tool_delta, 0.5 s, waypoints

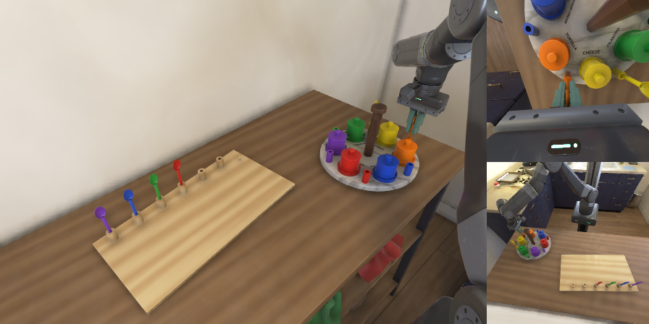R 455 539 758, 0 100 0, -64 0 77, 7. Base. Camera 631, -4 64 77, 100 7 0

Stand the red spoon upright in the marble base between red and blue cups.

R500500501501500498517 B500500500
